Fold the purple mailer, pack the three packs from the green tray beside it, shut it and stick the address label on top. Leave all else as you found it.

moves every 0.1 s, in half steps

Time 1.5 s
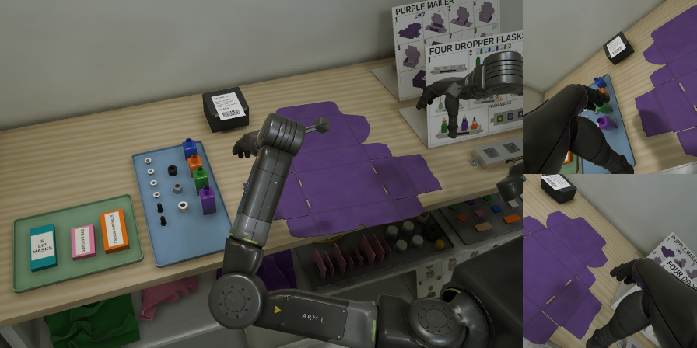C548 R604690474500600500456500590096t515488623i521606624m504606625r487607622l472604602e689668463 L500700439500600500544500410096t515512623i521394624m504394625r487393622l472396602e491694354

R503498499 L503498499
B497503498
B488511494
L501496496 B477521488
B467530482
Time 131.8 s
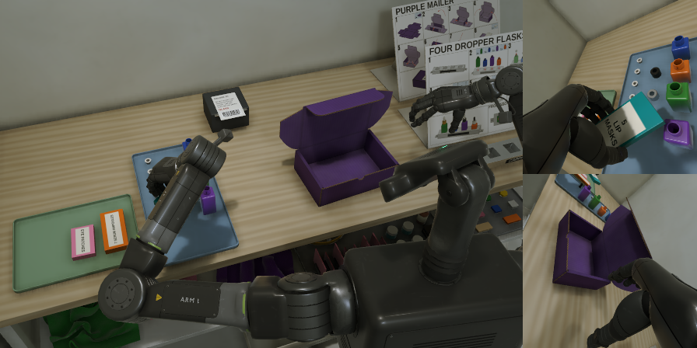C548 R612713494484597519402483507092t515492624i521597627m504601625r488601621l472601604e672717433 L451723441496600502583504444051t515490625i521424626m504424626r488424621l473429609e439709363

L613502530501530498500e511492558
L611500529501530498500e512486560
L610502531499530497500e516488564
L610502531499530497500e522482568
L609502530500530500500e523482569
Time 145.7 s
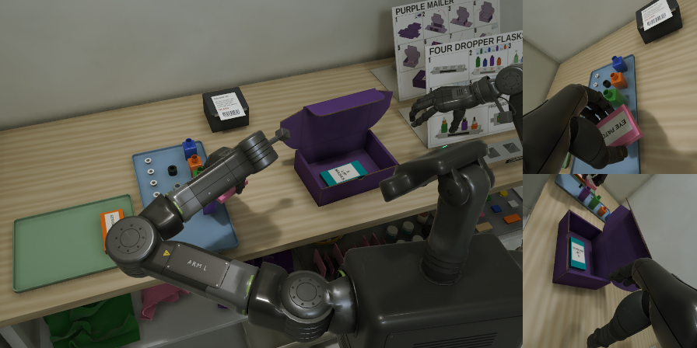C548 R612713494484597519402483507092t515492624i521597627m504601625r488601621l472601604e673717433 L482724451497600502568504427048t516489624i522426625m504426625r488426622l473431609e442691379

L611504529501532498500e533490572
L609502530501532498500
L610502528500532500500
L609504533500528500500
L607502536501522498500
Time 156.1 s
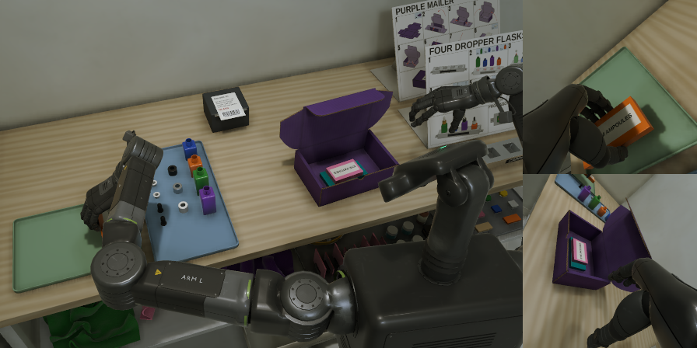C548 R612713494484597519402483507092t515492624i521597627m504601625r488601621l472601604e673717433 L406739433497600499595503532051t516489625i521423625m504423625r487424621l473427609e438691362

Li499522495
hold
hold
L504452498500516500500
L509410501500530500500
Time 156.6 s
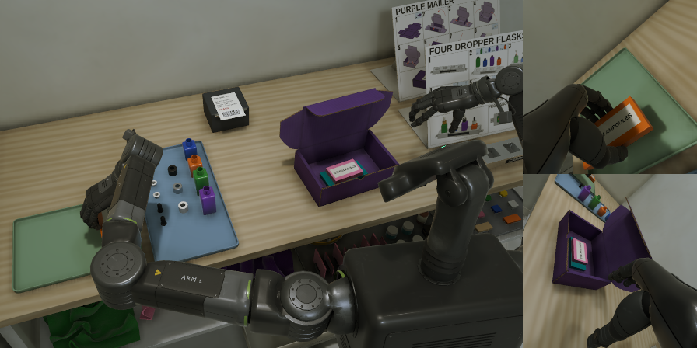C548 R612713494484597519402483507092t515492624i521597627m504601625r488601621l472601604e673717434 L406738433497600498595503531051t516489625i520423625m504423625r487424621l473427609e438691362

L535398505500536500500
L564424511500536500500t500460489m501512497r501506499
L591456521500538500500
L604486527500538500500e500488504
L611502526500538500500
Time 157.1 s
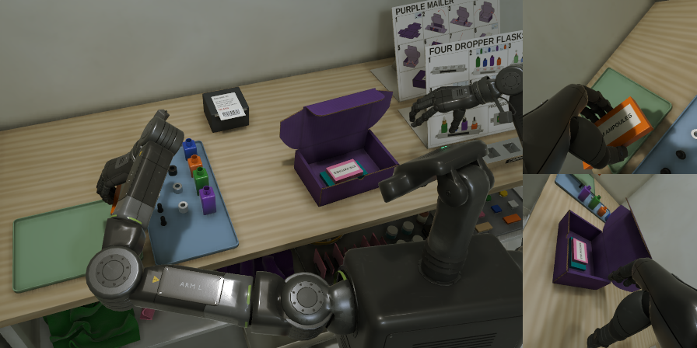C548 R612713494484597519402483507092t515492624i521597627m504601625r488601621l472601604e673717433 L422720437496600500600504496051t516489624i520423625m504423625r487424621l473427609e438688359

L613504526500536500500
L612504525500536500500
L613504526501538498500t499460489
L612504528501538498500
L613504526499536497500
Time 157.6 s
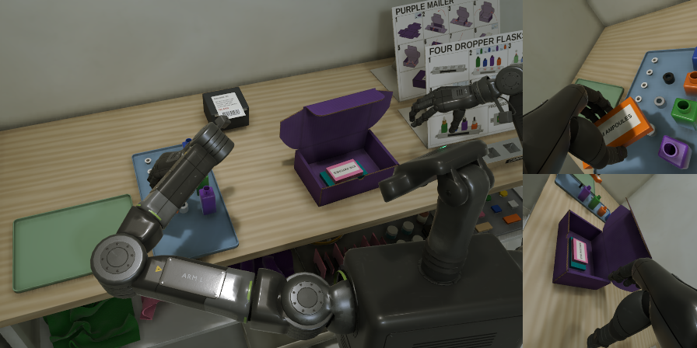C548 R612713494484597519402483507092t515492624i521597627m504601625r488601621l472601604e672717434 L448722444496600501594504467051t515489624i520423625m504423625r487424622l473427609e439687366

L612504525498536499500e511486547
L609504525500536500500
L611502527500538500500
L611504527501538498500
L612504525501538498500
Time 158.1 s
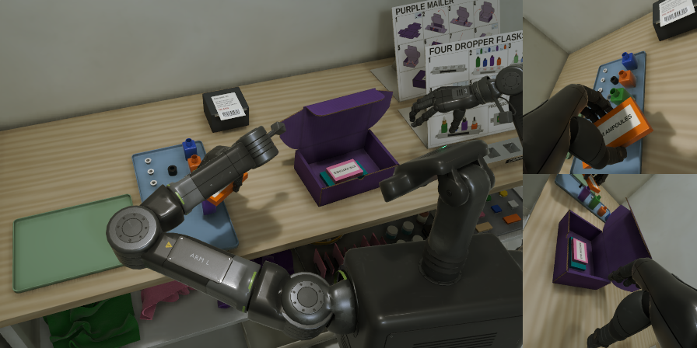C548 R612713494484597519402483507092t515492624i521597627m504601625r488601621l472601604e673717433 L480723452497600502576504435051t514489624i520423625m504423625r487424622l473427609e443685380

L609504525501536498500e531490564
L610504524498536499500e536486567
L609504525500536500500e540490568
L610502528500538500500e543496567
L609502533501536498500e550494567
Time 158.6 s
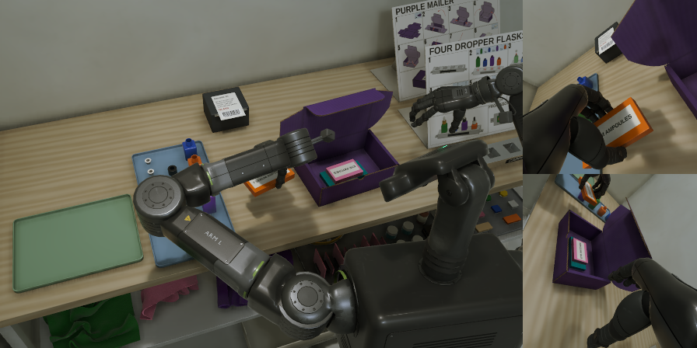C548 R613713494484597519402483507092t515492624i521597627m504601625r488601621l472601604e673717433 L508725459497600503551504414051t514489624i520423625m504423625r487424622l473427609e453682397

L604500537501524498500
L604500541501514498500
L604498546
L601496549e588494571
L600498548e596490565
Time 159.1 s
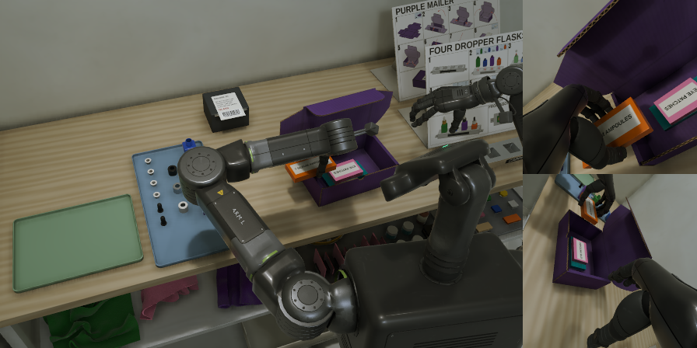C548 R613713494484597519402483507092t515492624i521597627m504601625r488601621l472601604e673717433 L533725469499600503540503408051t514489624i520423625m504423625r487424622l473427609e472681416

L599500550
L594510549
L584530550
L560560547
L534580540e547542520
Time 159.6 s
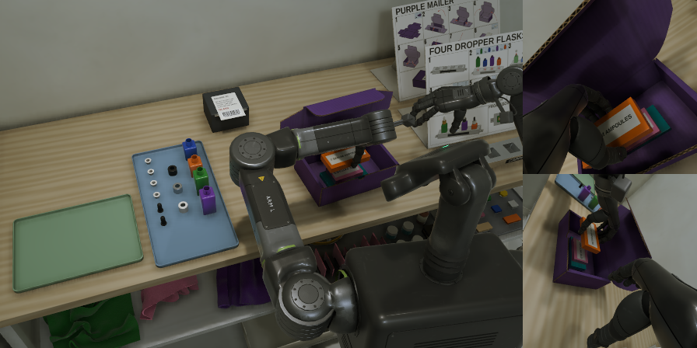C548 R613713494484597519402482507092t515492624i521597627m504601625r488601621l472601604e673717433 L558732484498600503540503408051t514489624i520423625m504423625r487423622l473427609e495684428

L511574524e522536509
L500548507
L497520498
hold
L497498498
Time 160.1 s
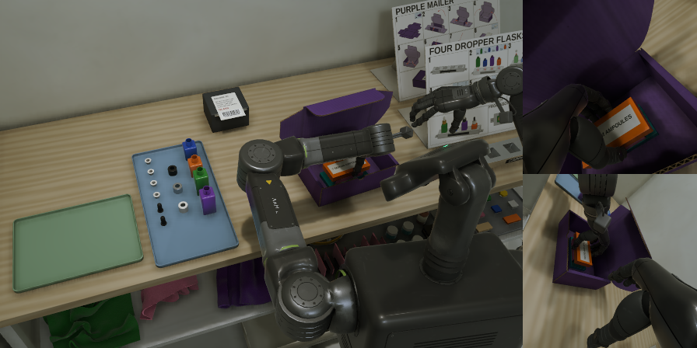C548 R613713494484597519402482507092t515492624i521597627m504601625r488601621l472601604e673717433 L560743487499600503540503408051t514489624i520423625m504423625r487423622l473427609e498690429

hold
hold
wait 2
L495498497
hold
hold
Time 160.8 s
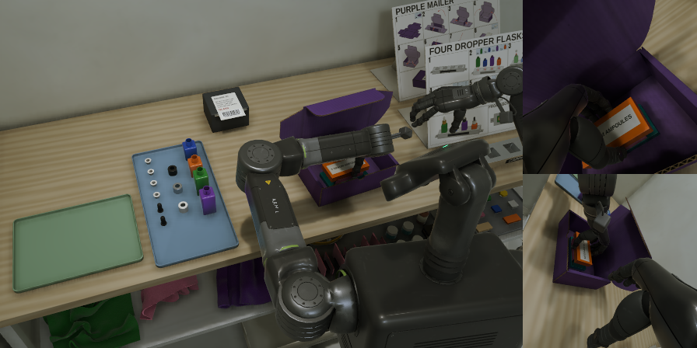C548 R613713494484597519402482507092t515492624i521597627m504601625r488601621l472601604e673717433 L559744487499600503540503408051t514489624i520423625m504423625r487423622l473427609e497690429

hold
Lt500477496i500512498m500507498r500503500
Lt500498500i500501500m500501500r500501500
Lt500501500i500499500m500499500r500499500l500499500
Lt500501500i500498500m500498500r500498500l500498500
Lt500500499i500498500m500498500r500497500l500497500
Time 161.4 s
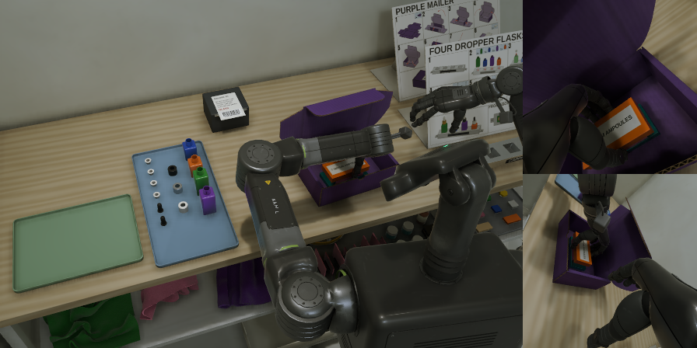C548 R613713494484597519402482507092t515492624i521597627m504601625r488601621l472601604e673717433 L559744487499600503540503408056t515493624i521422625m504422625r487422622l473427609e497690429

Lt500501500i500497500m500497500r500497500l500496500
Lt500505500i500492500m500493500r500493500l500488500
Lt500508500i500488500m500488500r500488500l500484499
Lt501511500i500484500m500484500r500484500l500484497
Lt501512500i500488501m500485500r500486499l500487496
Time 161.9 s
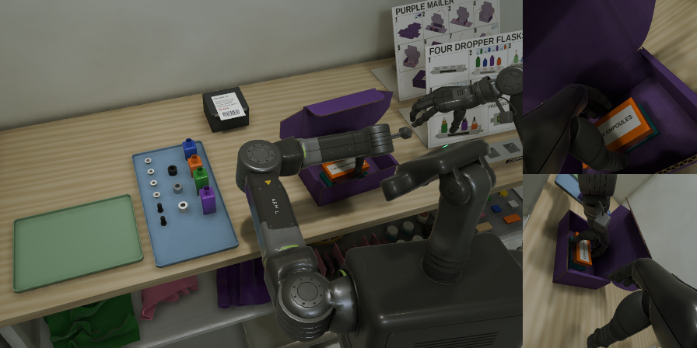C548 R613713494484597519402482507092t515492624i521597627m504601625r488601621l472601604e673717433 L559744487499600503540503408077t515500624i521408626m504409626r487409622l473409608e497690429

Lt500508500i500492500m500490500r500489500l500490496
Lt500503500i500496500
hold
hold
hold
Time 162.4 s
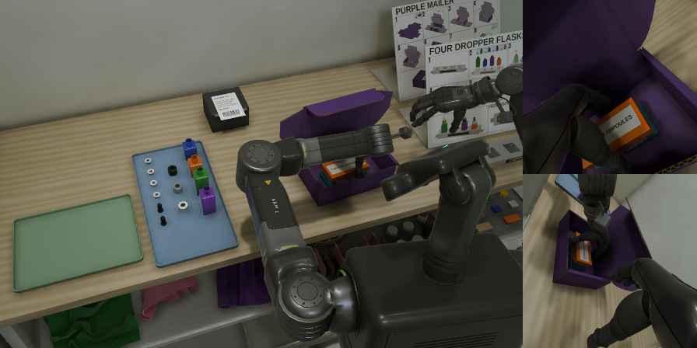C548 R613713494484597519402482507092t515492624i521597627m504601625r488601621l472601604e673717433 L559744487499600503540503408094t515508624i521399626m504399626r487398622l473400605e497690429

hold
L497486498
L497464498
L503444483
L518436452
L519434427e496462495
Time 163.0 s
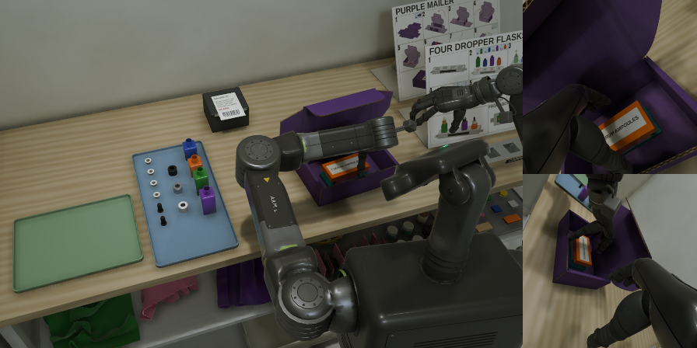C548 R613713494484597519402482507092t515492624i521597627m504601625r488601621l472601604e673717433 L561734483499600503540504408094t515508624i521399626m504399626r487398622l473400605e497686429

L499438419499502502500e479462489
L472448431501510503500e459468482
L455464451502522504500e440480475
L447478467504532505500e426490468
L446482473504536505500
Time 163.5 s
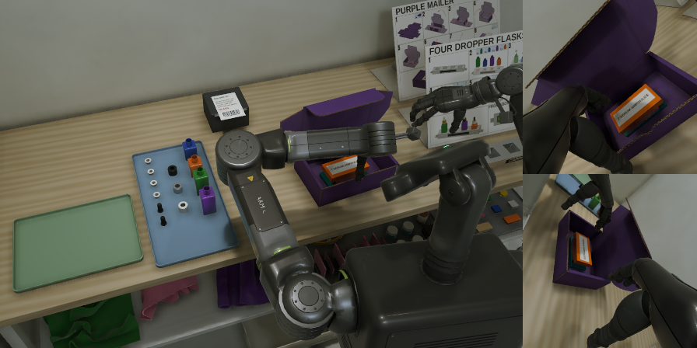C548 R613713494484597519402482507092t515492624i521597627m504601625r488601621l472601604e673717433 L556724469497600505530506405094t515508624i521399626m504399626r487398622l473400605e485679423

L446484473504536505500
L446482473506536506500
L446484473506536506500
L445484475506536506500
L445484475506536506500
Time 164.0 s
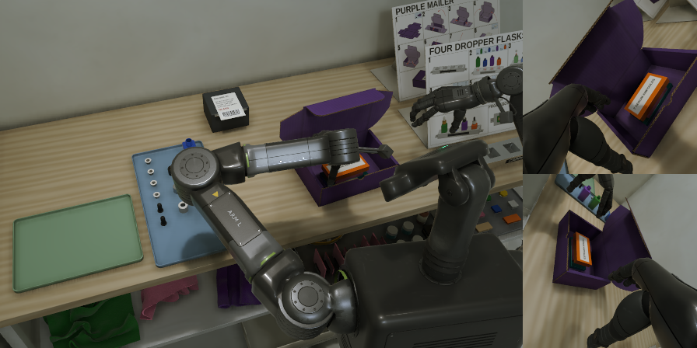C548 R613713494484597519402482507092t515492624i521597627m504601625r488601621l472601604e673717433 L541719462494599512494512401094t515508624i521399626m504399626r487398622l473400605e465680411

L445484475506536506500e431504429
L445484475504536505500
L445482475504536505500
L445484475504536505500
L445484478506536506500
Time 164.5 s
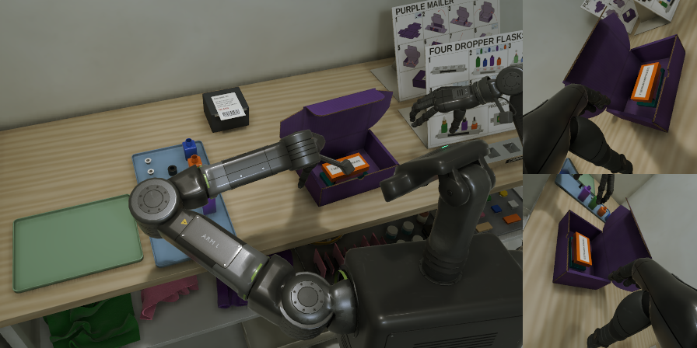C548 R613713494484597519402482507092t515492624i521597627m504601625r488601621l472601604e673717433 L527716456495598519463515409094t515508624i521399626m504399626r487398622l473400605e449682391

L447484476506536506500
L445484475506536506500
L456486480504530505500
L476492490503516502500
L495498497500506500500
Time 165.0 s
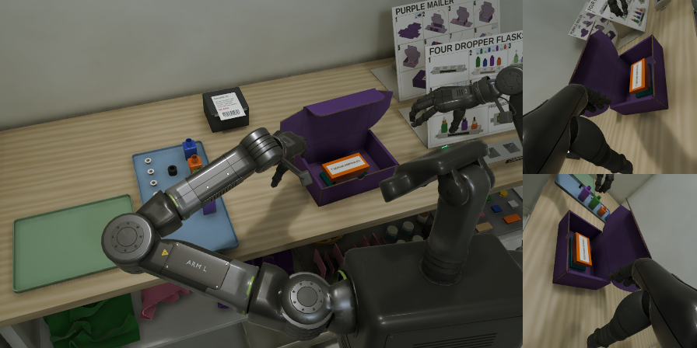C548 R612713494484597519402482507092t515492624i521597627m504601625r488601621l472601604e673717433 L515712452496597525439517422094t515508624i521399626m504399626r487398622l473400605e441685375

hold
L501498498
hold
hold
hold
L501498498
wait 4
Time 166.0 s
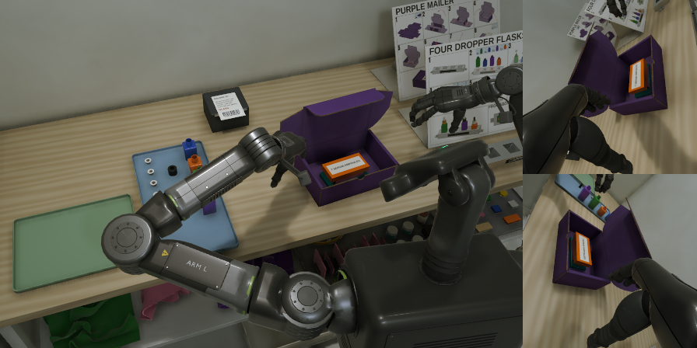C548 R612713494484597519402483507092t515492624i521597627m504601625r488601621l472601604e673717433 L516713452497597524439517423094t515508624i521399626m504399626r487398622l473400605e441686375

R500498496 B500499501
R500498496500502500500 B500497502
R500498493 L498498499500502500500 B501496504
R501498491500502500500 L498496499 B501494505
R501498491500502500500 L496498500500502500500 B501493506
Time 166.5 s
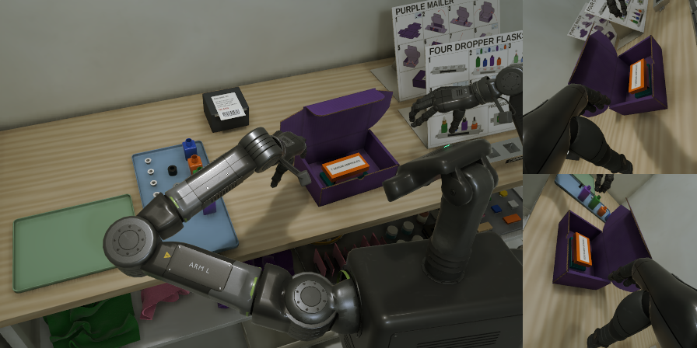C548 R612713494484597519402483507092t515492624i521597627m504601625r488601621l472601604e674717434 L516713452497597524439517423094t515508624i521399626m504399626r487398622l473400605e442686374

R500498488500504500500 L496498500500504500500 B501491507
R500498486 L496498500 B502490509
R499498487500504500500 L494498498502504501500 B502489510
R499498487500504500500 L493498500502504501500 B502488511
R498498484500504500500 L493498500500504500500 B502487511
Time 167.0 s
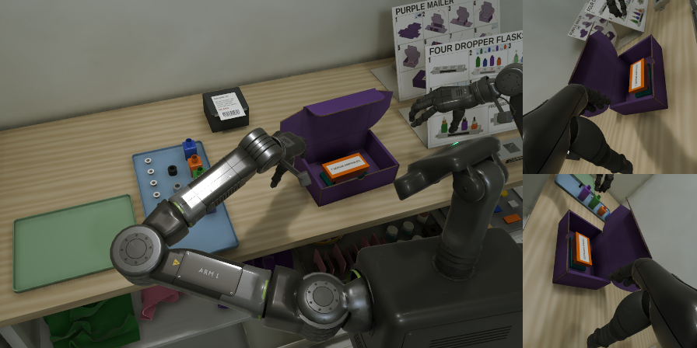C548 R612713494484597519402483507092t515492624i521597627m504601625r488601621l472601604e678718438 L515713452496597524439517423094t515508624i521399626m504399626r487398622l473400605e446686370

R500498483500504500500 L493496500500506500500 B502486512
R500498483500506500500 L490496500500506500500 B502485513
R501498481500506500500 L490498500500506500500 B503484514
R500498480500506500500 L492498501500506500500 B503484514
R499498482500506500500 L492498501500506500500 B503483514
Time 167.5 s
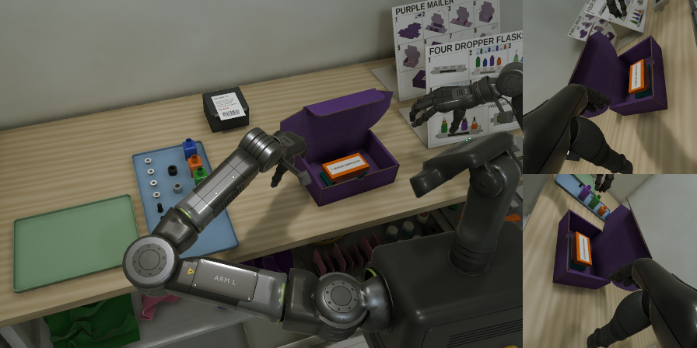C548 R612713494485597519402483507092t515492624i521597627m504601625r488601621l472601604e683719443 L516713452497597524439517423094t515508624i521399626m504399626r487398622l473400605e452687365

R497498480500506500500 L490498500500506500500 B503483514
R499498479500506500500 L491498498500506500500 B503483515
R499498479500506500500 L490498500500506500500 B502483515
R498498480500506500500 L489498501500504500500 B502483515
R500498482500506500500 L490498500500504500500 B503484514
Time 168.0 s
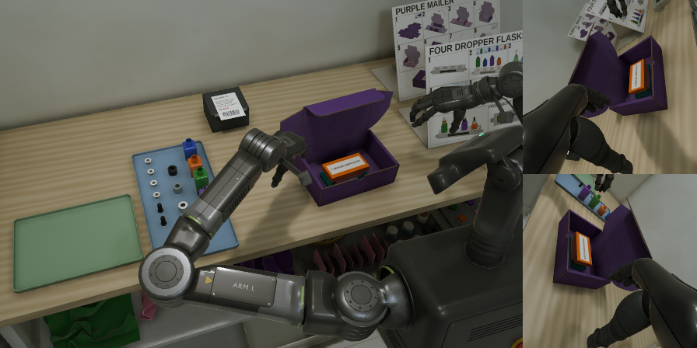C548 R613713494485597519402483507092t515492624i521597627m504601625r488601621l472601604e689720450 L516712452496597524439517423094t515508624i521399626m504399626r487398622l473400605e460688360

R500498482500504500500 L490498499500506500500 B503484514
R497498482500504500500 L489500501500506500500 B503484514
R497498482499506502500 L492498501500506500500 B502485513
R499496483 L493498499 B502486512
R499496483500504500500 L493498499500504500500 B502486512
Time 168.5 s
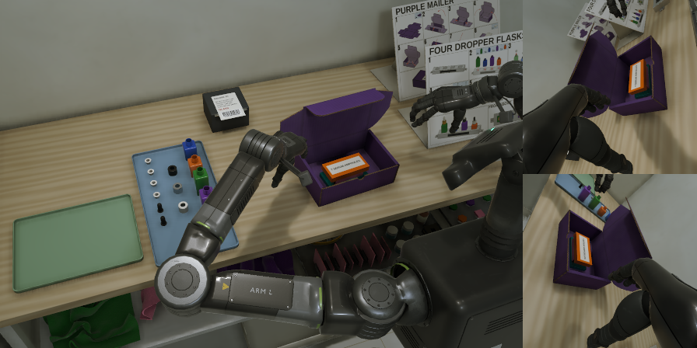C548 R613713494484597518402483507092t515492624i521597627m504601625r488601621l472601604e694720456 L516713452497597524439517422094t515508624i521399626m504399626r487398622l473400605e467688356

R501498484500504500500 L492498500500504500500 B502487511
R500500486500504500500 L493498502500504500500 B502489510
R500498489500504500500 L494498500500504500500 B502490508
R497498489 L494496500501504501500 B502491508
R499498490500502500500 L496498499 B501493506
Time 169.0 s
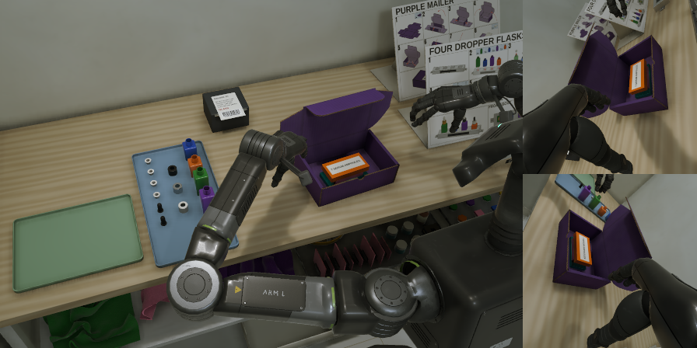C548 R613713494484597518402483507092t515492624i521597627m504601625r488601621l472601604e696720462 L516713452496597524439517423094t515508624i521399626m504399626r487398622l473400605e472689354

R500498492500502500500 L499498499500502500500 B501494505
R500498492 L497498497 B500495504
R500498494500502500500
hold
hold
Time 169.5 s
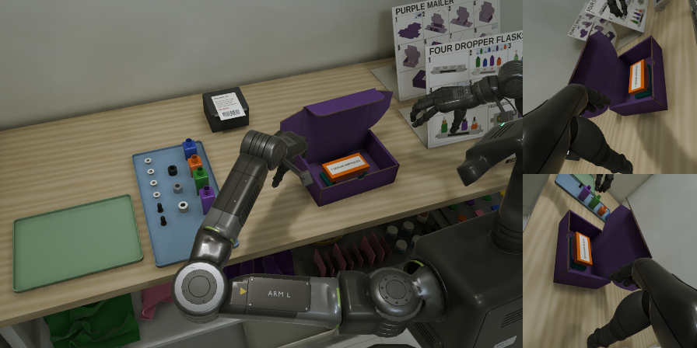C548 R613713494484597518402483507092t515492624i521597627m504601625r488601621l472601604e697720463 L516712452496597524439517422094t515508624i521399626m504399626r487398622l473400605e474689353

hold
hold
hold
R494484508501490501500 L498484510503510500500
R488472520503480503500 L494472523506520500500
R484466527504474504500 L491466531506526500500
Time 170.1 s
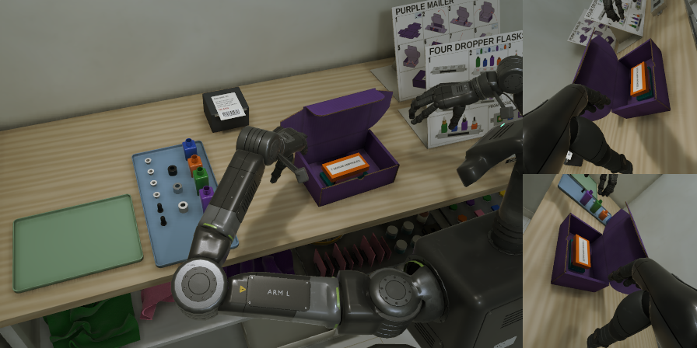C548 R612710496482597518402482501092t515492624i521597627m504601625r488601621l472601604e694719465 L515710454498597526434518427094t515508624i521399626m504399626r487398622l473400605e474689356

R483466528504474504500 L491466531506526500500
R486464525504474504500 L491464528506526500500
R486464525504474504500 L491466525506526500500
R486466525504474504500 L491466525506526500500
R486466525504474504500 L490466527506526500500
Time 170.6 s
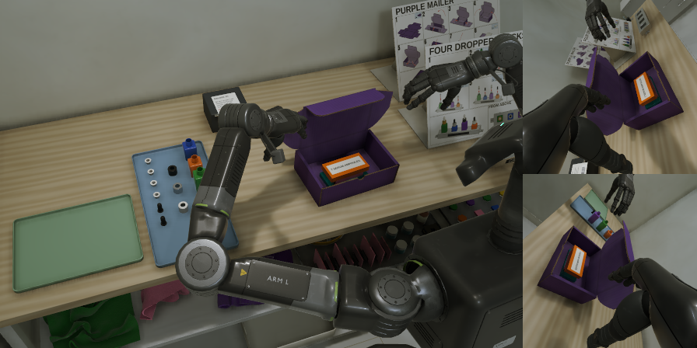C548 R607702503475595516405479477092t515492624i521597627m504601625r488601621l472601604e684715471 L513702462505595530419522445094t515508624i521399626m504399626r487398622l473400605e475688366

R487466527504476504500 L488466528506526500500
R490466527504476504500 L488466528506526500500
R490466527504474504500 L490466527506526500500
R490466527504474504500 L490466527506526500500
R487468527504476504500 L488468528506524500500e522480557
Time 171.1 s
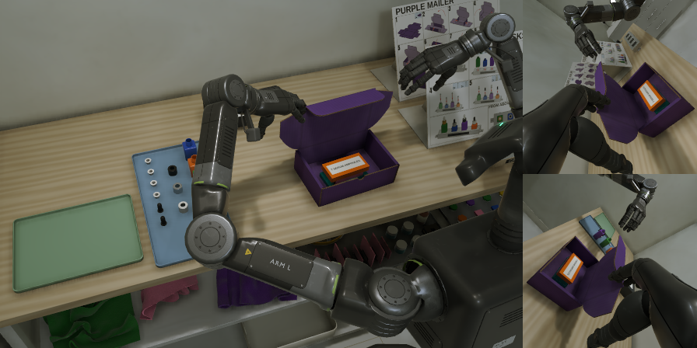C548 R603694510468594512414476455092t515492624i521597627m504601625r488601621l472601604e673706476 L510694470513594533409524467094t515508624i521399626m504399626r487398622l473400605e479686380

R484468527504474504500 L493470530506524500500e526476561
R477474522504474504500 L500474531506524500500
R470480515506474506500 L508480534506526500500
R463490508504476504500 L518490533506526500500
R460494502504476504500 L527496530506526503500
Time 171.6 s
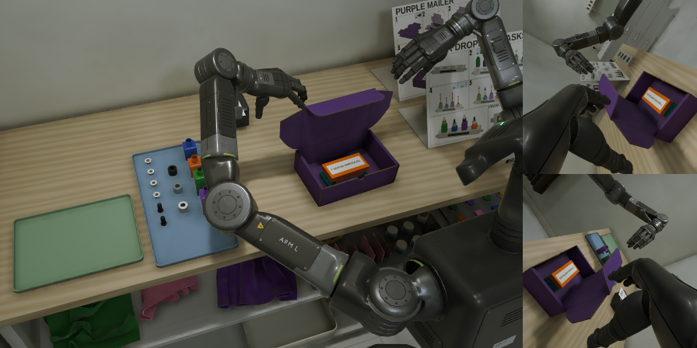C548 R597688516462592508426475438092t515492624i521597627m504601625r488601621l472601604e660695478 L510688478520592533404526488094t515508624i521399626m504399626r487398622l473400605e487682395

R459502495504476504500 L534500526506526503500
R459506490504474504500 L537504523506526500500
R461508488506474503500 L537508523506524500500
R458506491504476504500 L535510524506524500500
R448508492503484503500 L543510533504518501500
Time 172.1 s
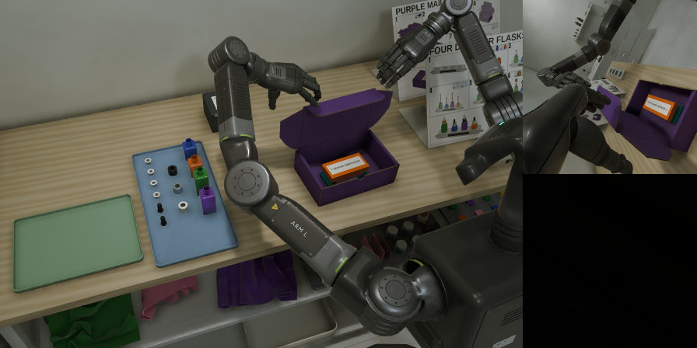C548 R585690514457590501445475421092t515492624i521597627m504601625r488601621l472601604e647688477 L519690486528590532404525513094t515508624i521399626m504399626r487398622l473400605e496680408

R442510492 L546508539
R460506494503498500500 L532504527
L513500507500500500500
hold
L501498496
